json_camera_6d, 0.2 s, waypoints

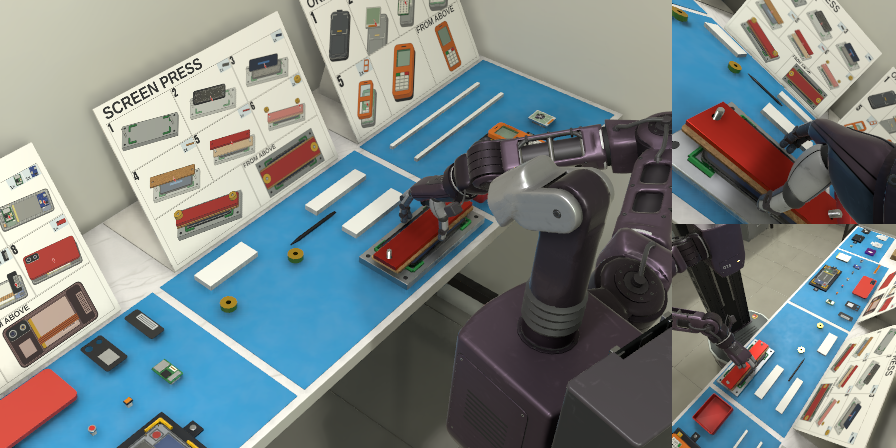R 151 2 1611, -2 74 67, -76 -45 47, 61, tips 13 2 105, 20 76 106, 6 76 106, -9 35 51, -18 33 47. Base. Camera 1105, 0 -75 -66
{"arm": {"position": [0.151, 0.002, 1.611], "rotation": [-0.650, 0.499, -0.573, -0.760, -0.450, 0.469], "gripper": 0.061, "thumb": [0.013, 0.002, 0.105], "index": [0.020, 0.076, 0.106], "middle": [0.006, 0.076, 0.106], "ring": [-0.009, 0.035, 0.051], "little": [-0.018, 0.033, 0.047]}, "base": [0.000, 0.000, 0.000]}

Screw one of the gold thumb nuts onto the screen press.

{"arm": {"position": [0.150, -0.010, 1.600], "rotation": [-0.649, 0.499, -0.574, -0.760, -0.450, 0.469], "gripper": 0.061, "thumb": [0.012, 0.002, 0.105], "index": [0.020, 0.077, 0.106], "middle": [0.006, 0.076, 0.106], "ring": [-0.009, 0.035, 0.053], "little": [-0.018, 0.034, 0.048]}, "base": [0.000, 0.000, 0.000]}
